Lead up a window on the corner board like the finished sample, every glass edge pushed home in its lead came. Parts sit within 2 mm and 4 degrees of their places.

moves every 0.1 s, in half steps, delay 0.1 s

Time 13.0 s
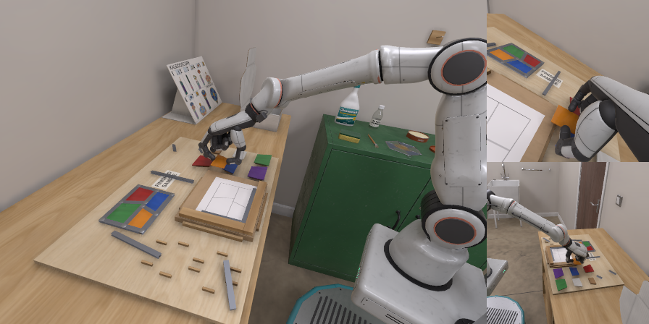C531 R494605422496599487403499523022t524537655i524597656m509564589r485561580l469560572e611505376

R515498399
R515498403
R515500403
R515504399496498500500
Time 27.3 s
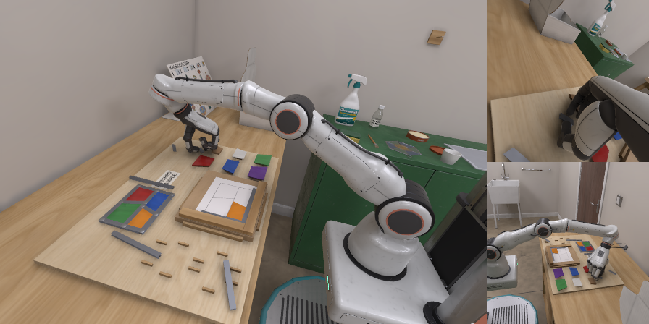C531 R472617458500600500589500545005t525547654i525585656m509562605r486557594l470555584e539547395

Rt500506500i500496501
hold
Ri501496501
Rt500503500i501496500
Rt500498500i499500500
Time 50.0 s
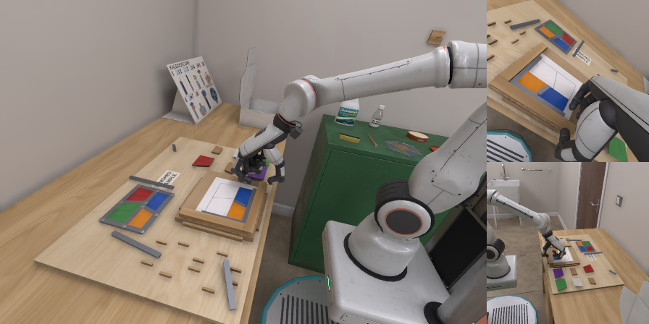C531 R527605397525597493406526523028t523532655i523602656m509561605r486557593l470556584e628500351

hold
hold
hold
R500500502
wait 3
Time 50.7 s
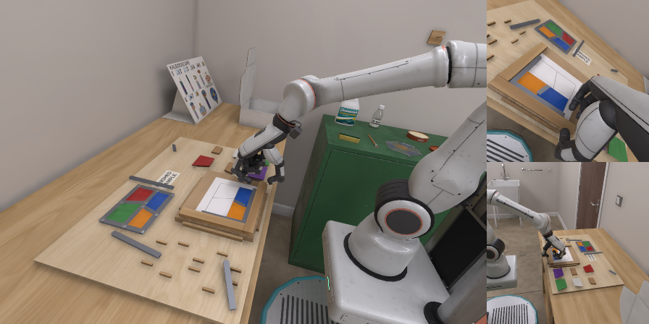C531 R526606397525597493406526523028t523532655i523601656m509561605r486557593l470556584e628500352

R491500493502490502500t501508500i501495500
R478498481502478504500t501514500i501489500
R457498467501470506500t501513500i501488500
R439498455499466506500t500505500i500494500
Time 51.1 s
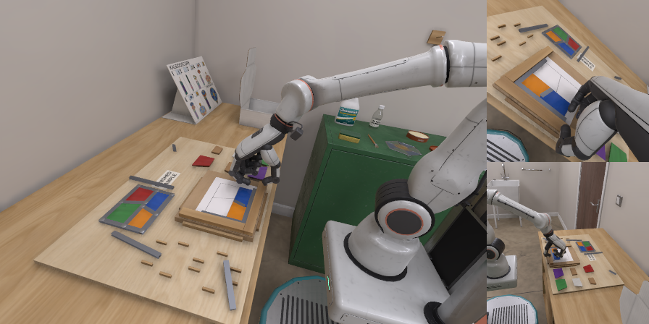C531 R524605395524597496404525516018t524539655i524595656m509561605r486557593l470556584e627500353

R427498448499464506500t500499499i500498499m500500499r500500499l500500499
R424500445499464508500t500494500i500498500m500500501r500500501l500499501
R424500445497464510500t501500500i500497500
R424498443497464510500t500504500
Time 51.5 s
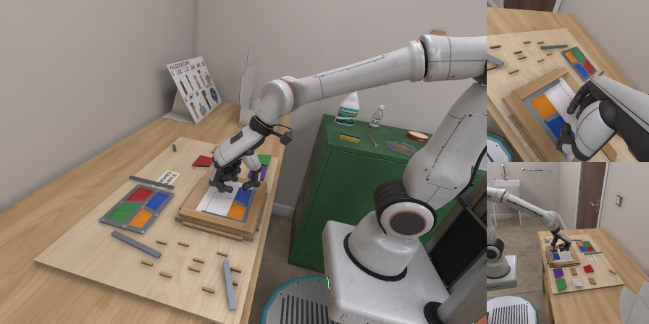C531 R507605383520598503403520487012t524542654i525588656m509561605r486557593l470555585e618498358

R426498445497466510500t501507498i501495498m500501499r500501498l500501498
R426498445495466509500t500502500i500499500m500501500r499500500l500501500
R425500447495464508500t500502499i500498499r499500500l501500500
R424498445495464508500t500506498i501493498m500500496r500500497l501500497
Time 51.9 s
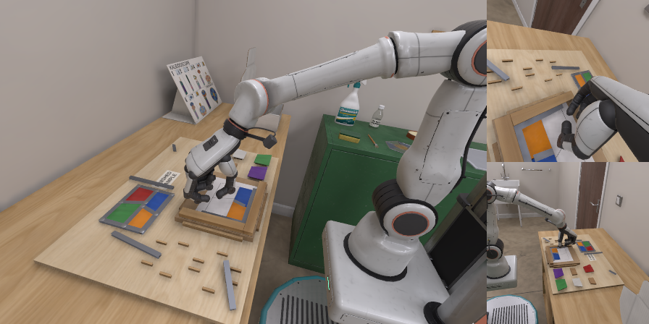C531 R490605372514599506409515461005t525547654i525585656m509562605r486557593l469556584e605498363

R426498445495466508500t500499500i500499500m499500500r501500500l501500500
R425498447493464509500t500498502i500503502m499500502r500500501l500500501
R423500447493464509500i499505502
R425502447493466507500m500500501
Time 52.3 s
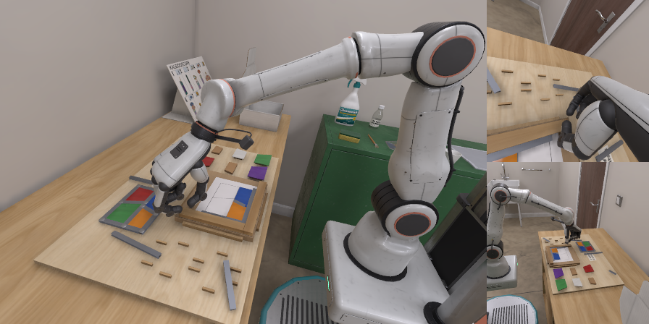C531 R474605360508599507423511438004t525548654i526585656m509562605r486557593l470556584e588501365

R426508445493464507500
R427516450493464507500
R433520454491466505500
R442518461491466505500
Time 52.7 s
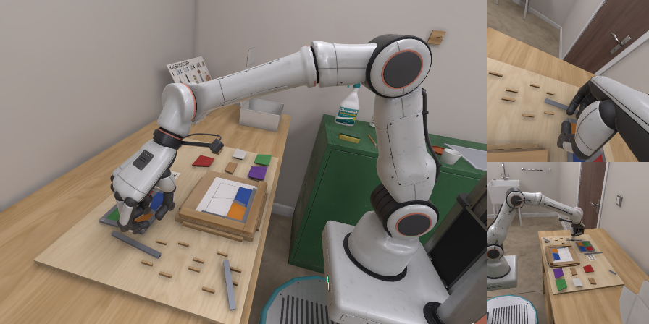C531 R457608349503600504442506419006t525547655i525586657m509562606r486557593l469556585e570508366

R459514473493468505500
R478510483493474505500
R491506493496486504500
hold
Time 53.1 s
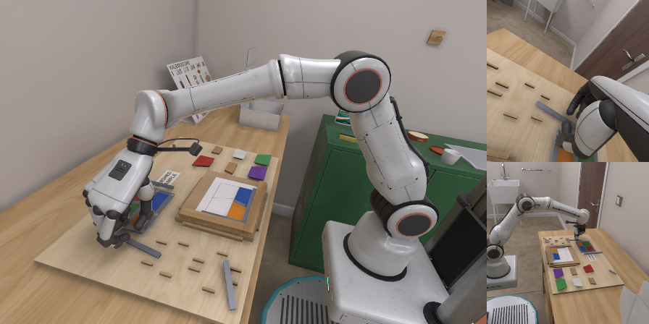C531 R449611343501600501459501409006t525547655i525586657m509562606r486557593l469556585e557517367

hold
hold
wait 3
R504496502
hold
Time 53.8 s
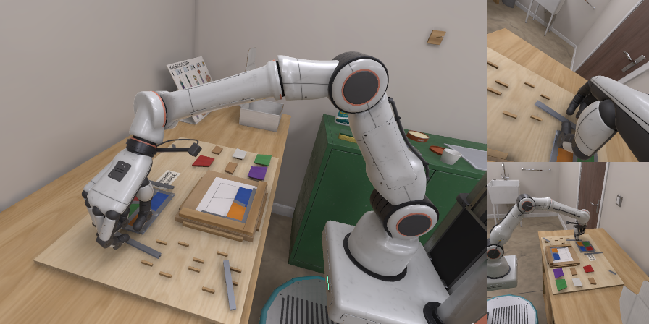C531 R449612343500600500461500408006t525547655i525586657m509562606r486557593l469556585e556517367

hold
R502498500
hold
R507502495
R515510488500498500500
R520518484
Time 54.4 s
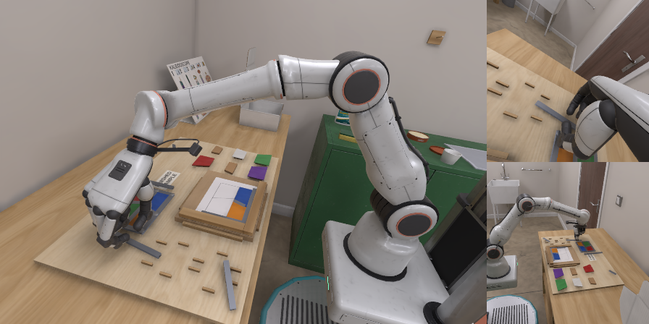C531 R449611343500600500460500408006t525547655i525586657m509562606r486557593l469556585e556517367

R515520488
R509516495
R504512498
R502506500
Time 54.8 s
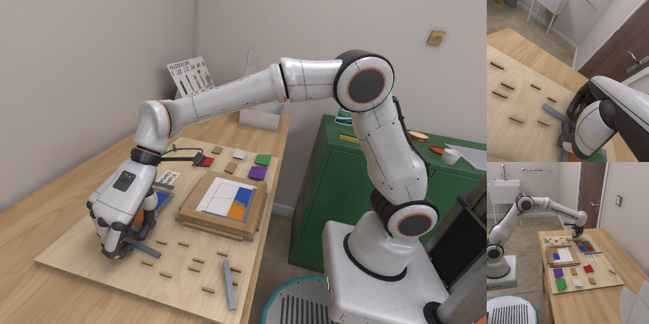C531 R452615340500600500461500408006t525547655i525586657m509562606r486557593l469556585e557516366

hold
hold
Rt500506500i500496501
hold
Ri501495500
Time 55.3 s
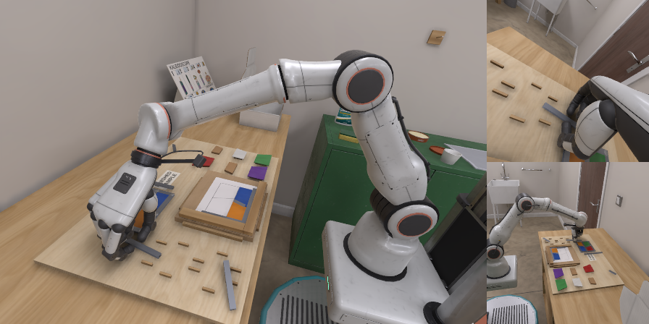C531 R452617340500600500461500408005t525547655i525586656m509562606r486557593l469556585e557516366

Rt500503500i501495500l501500500
Rt500503500i501495500
Rt500500499i500499500
R504502502t500502498i500498498m500500496r500501496l500500497
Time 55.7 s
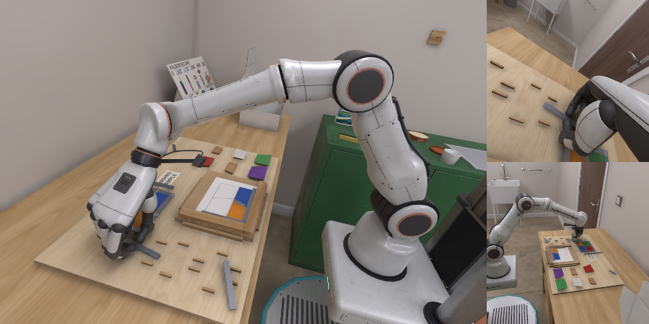C531 R452616340500600500461500408000t525553655i526580657m509562605r486557593l470556585e557516366

Rr500500496l501500496
R502498502t500504499i500496499m500500495r500500496
R502492502m500500495r500500496l501501496
R502484502r500501496
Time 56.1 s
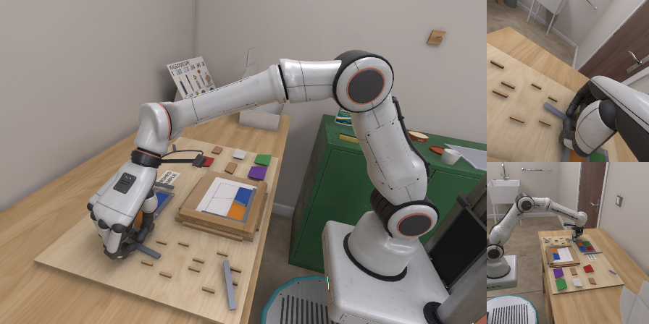C531 R452616340500600500461500408000t524554654i526580656m509562600r486557589l470556581e557516366

R502480502m500500496r500501496l500501497
R502476500t500503499i500497499m500500496r500501496l500501497
R502474500m500500496l500501497
R502478500m500501497r500501498
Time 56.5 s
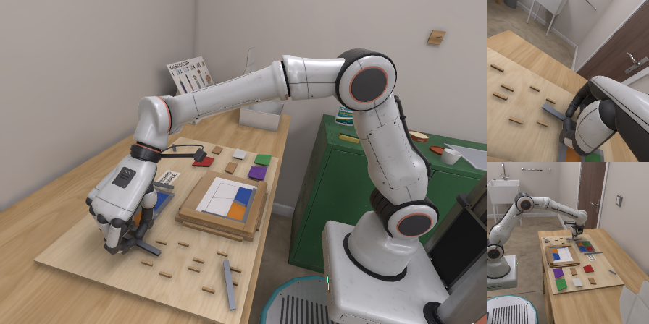C531 R452613340500600500461500408000t524555654i526578656m509562595r486558584l470557577e558516366

Ri501497499m500501498r499502498
hold
hold
hold
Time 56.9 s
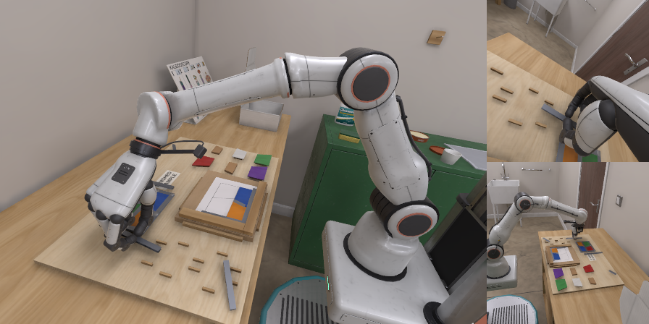C531 R452611340500600500461500408000t524555655i527577656m509563592r486560582l469558575e559515366

hold
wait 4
R508488505500510500500
R511478509500522500500
R520472516500530500500
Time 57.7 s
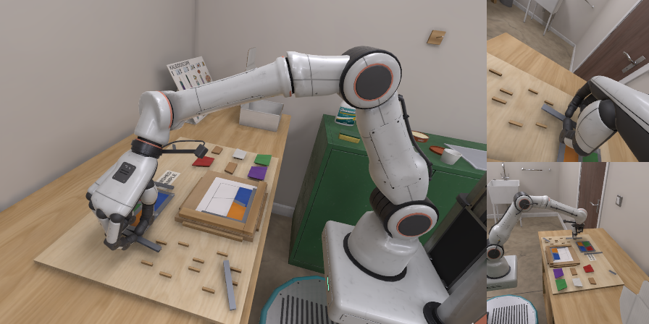C531 R453610340500600500459500409000t524555655i527577656m509563592r485560582l469558575e560514366

R528474523500534500500
R539480533500538500500
R548488540500538500500
R555494548502536498500
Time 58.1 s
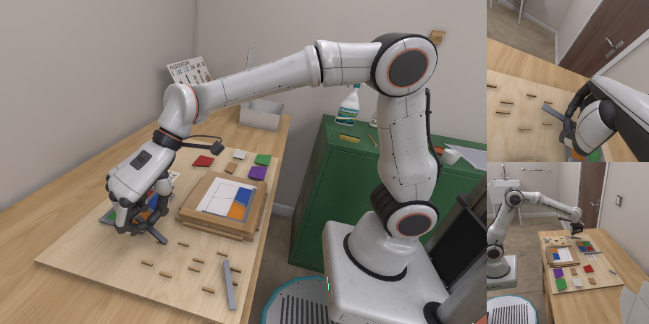C531 R459605346501600500434501425000t524555655i527577656m509563592r485560582l469558575e572507365

R560496553502534498500
R562498553502534498500
R564498554502536498500
R566498556500536498500
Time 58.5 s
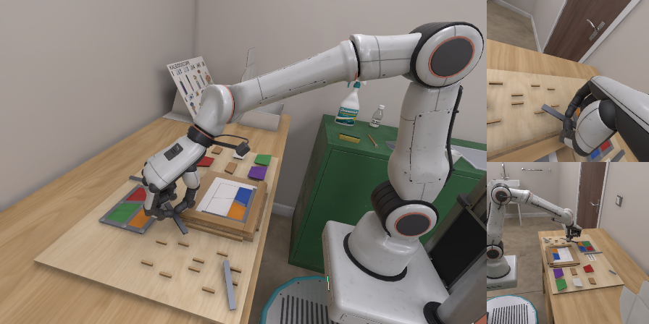C531 R472605357502600500416502445000t524555655i527577656m509563592r485560582l469558575e588501365

R564498556500536498500
R562498555502536498500
R562496555502536496500
R559498551502534496500
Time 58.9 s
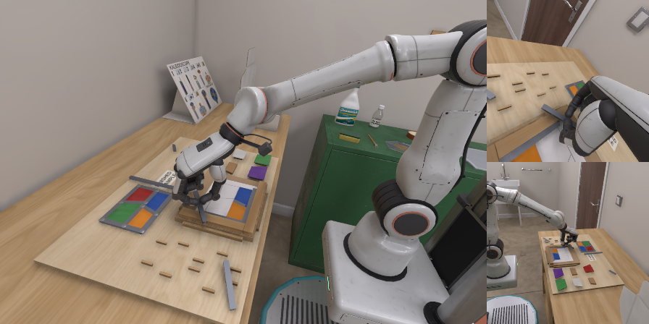C531 R486605369502600499404502470000t524555655i527577656m509563592r485560582l469558575e604498363

R551498546502534496500
R546498539502536496500
R537498532502534496500
R529500525500534496500
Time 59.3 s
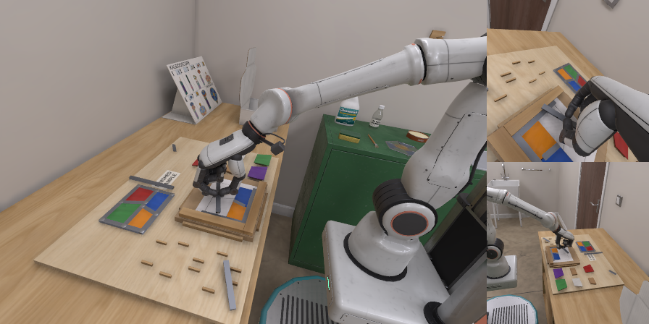C531 R496605378503600498400503497000t524555655i527577656m509563592r485560582l469558575e617498359

R524504521500536496500
R515510514502530498500
R507516509502524498500
R504520504502514498500
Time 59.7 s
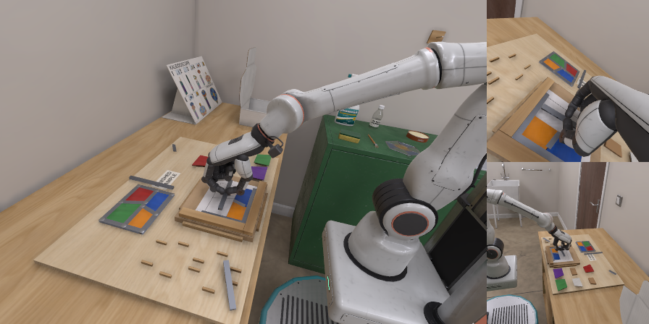C531 R501607382504600496402504522000t524555655i527577656m509563592r485560582l469558575e623499358

R500520500
R500516500
R502512502
R502508502
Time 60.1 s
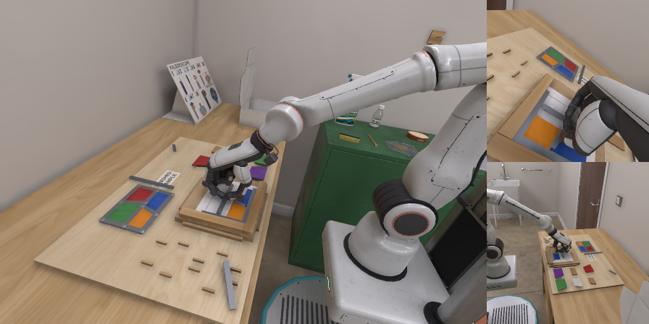C531 R501611382504600497403505525000t524555655i527577656m509563592r485560582l469558575e622499358

hold
hold
hold
hold
R500500500
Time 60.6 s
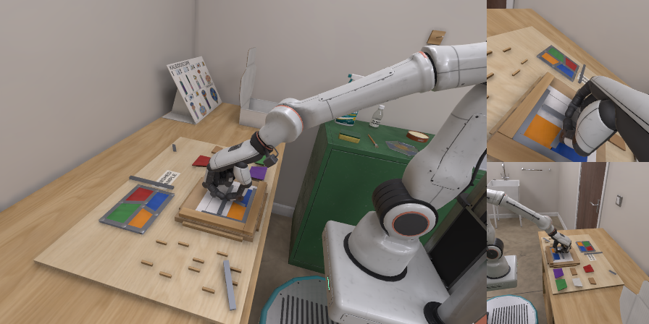C531 R501612382504600497403505525000t524555655i527577656m509563592r485560582l469558575e621499359

hold
R500500500
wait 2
Ri500498499m500500501r500500501
Rt500498499i499502499m500499506r500498503l501498503
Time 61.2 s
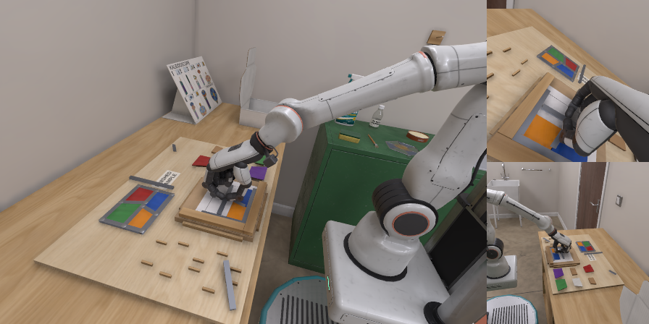C531 R501612382504600497403505525000t524555655i527577656m509563592r485560582l469558575e621499359

Rt500494500i498507500m500499510r500498509l501499505
R500500500500502500500t501492501i499509501m500500506r500500507l501497505
Rt500494501m500500503r500500505l501497504
R500498500500500500500t500497500i500502500m500500503r500500503l501499504
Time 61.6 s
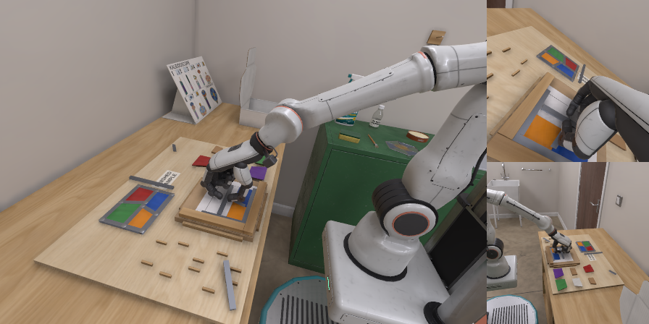C531 R501612382504600497404505526003t525549655i525585657m509562600r486558590l470555580e621499359

Rm500499505r500500503
Rm500500503r500500503l500501502
R502500502499498494500m500501502l500501502
R504498502496498483500
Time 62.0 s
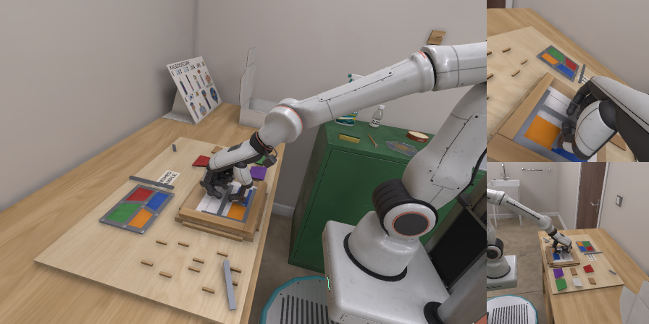C531 R501612382504600497404505526005t524547655i525586657m509561604r486558593l470555584e621499359

R502498504495498475500
R502500504495496473500
R506500503497496477500
R514500498
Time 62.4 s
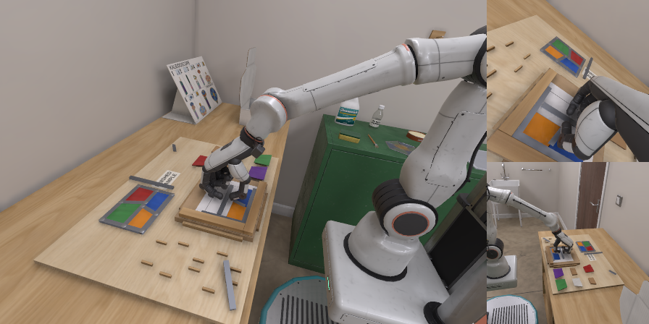C531 R502611382522597494405523523006t524547655i526586656m509562605r486558594l470556585e613498361

R521502496
R525502495
R523502495
R517502494i499501501
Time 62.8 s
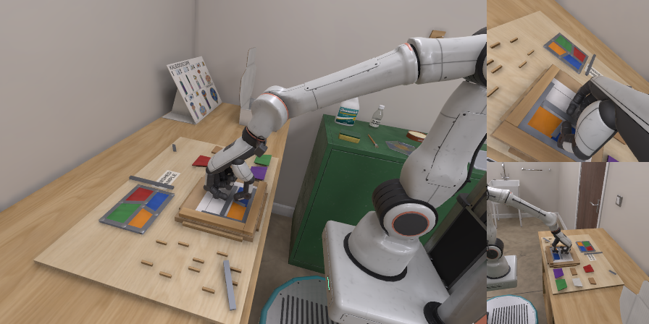C531 R506611382524597494406525523006t524547655i526586656m509562605r486558594l470556585e614498360

R513502493
R511502493
R511502495
hold
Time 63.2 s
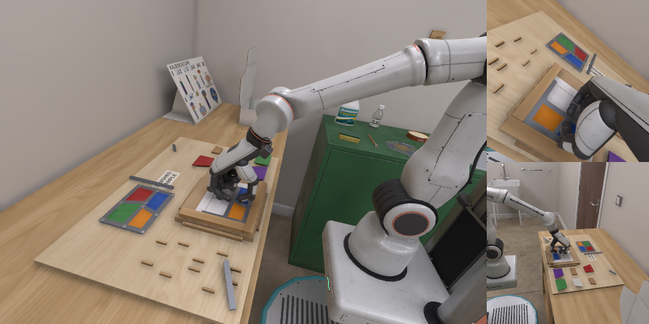C531 R509611380524597494406525523006t524547655i525586657m509562605r486558594l470556585e617498360

R502500498
R498494500
R494486501i500499500
R494474503
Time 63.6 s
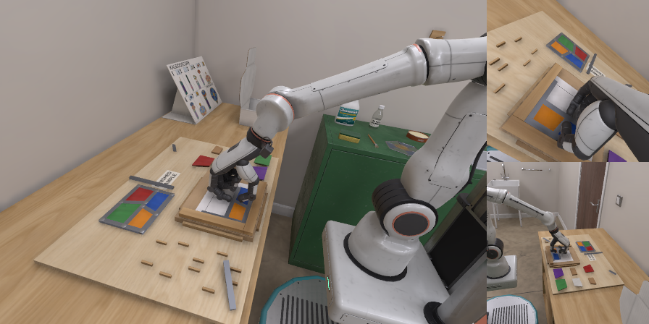C531 R509610380525597494406525523006t524547655i525587657m509562605r486558594l470556585e617498360

R496476502
hold
R500498500
hold
hold
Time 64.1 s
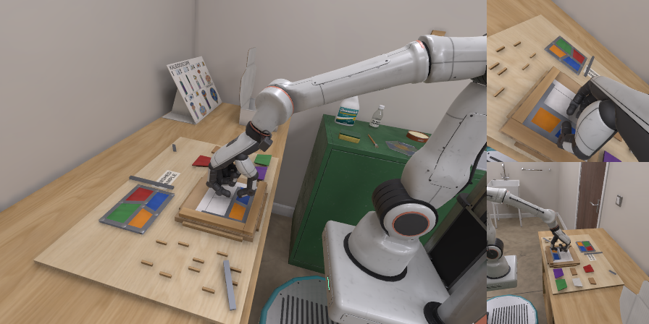C531 R508607380525597494406525523006t524547655i525586657m509562605r486558594l470556585e618498359

R507494513500500502500t500495500i499505499
R513488530500500504500t500489500i499511499
R524488557497500508500t499485503i498515502
R533494578497500508500t495486509i498511508
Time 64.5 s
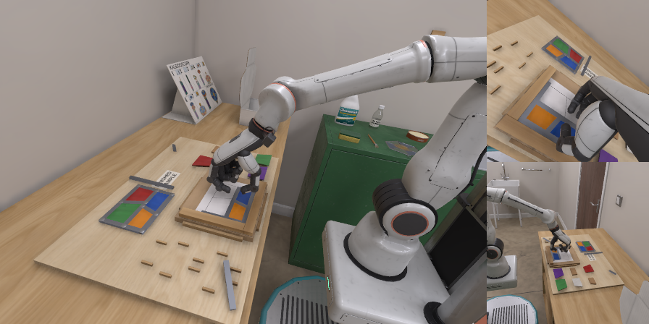C531 R509606383523597494406524523014t524542655i524592656m509562605r486558594l470556585e619498359

R538498591499502508500t496490509i498506507
R538500593499502508500t498496505i498505506
R542500595499502506500t500499502i499503503
R542500595501500506500t501501500
